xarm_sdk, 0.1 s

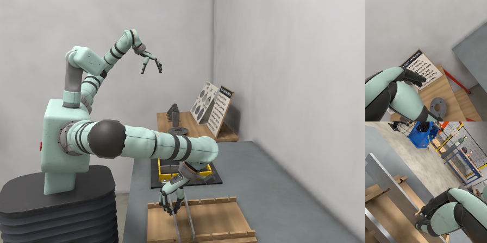R 311 -468 53, 0 0 -100, -98 20 0, 1, tips 13 32 105, 19 46 105, 3 47 106. L 477 295 392, 0 0 -100, -100 0 0, 81, tips 13 10 103, 18 -89 104, 3 -90 105. Base. Camera 76 -1152 529, 36 90 -27, 93 -37 -2
right.set_servo_cartesian([310.9, -467.9, 52.7, -180.0, 0.0, -101.6])
right.set_gripper_position(16)
right.move_thumb(12.7, 32.3, 104.5)
right.move_index(18.7, 45.6, 105.0)
right.move_middle(3.1, 47.2, 105.5)
left.set_servo_cartesian([476.7, 294.8, 391.8, -180.0, 0.0, -90.0])
left.set_gripper_position(850)
left.move_thumb(12.7, 10.3, 103.3)
left.move_index(17.8, -89.0, 104.3)
left.move_middle(3.5, -89.5, 105.2)
base.move(0.0, 0.0, 0.0)

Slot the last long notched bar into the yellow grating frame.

right.set_servo_cartesian([314.0, -459.2, 79.3, -180.0, 0.1, -101.3])
right.set_gripper_position(0)
right.move_thumb(13.2, 46.0, 98.9)
right.move_index(17.8, 39.3, 102.6)
right.move_middle(4.5, 45.6, 104.0)
left.set_servo_cartesian([476.5, 295.1, 391.8, -180.0, -0.1, -90.0])
base.move(0.0, 0.1, 0.0)
